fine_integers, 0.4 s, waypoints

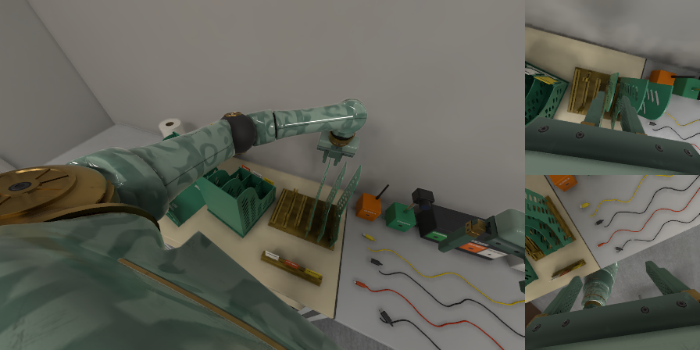R 407 -234 386, 0 0 -100, 0 -100 0, 110. L 602 119 308, 25 4 -97, 23 -97 2, 28. Base. Head 36 48. Camera 87 46 740, 54 39 -74, 59 -81 0
40697,-23416,38604,-31415,-2,21,11000,60198,11906,30806,-30788,-3688,-4051,2830,0,0,0,6285,8378

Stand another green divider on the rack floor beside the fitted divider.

40700,-23417,38605,-31417,-3,12,11000,60175,11999,25015,-30784,-3690,-4007,2830,-3,6,2,6281,8379
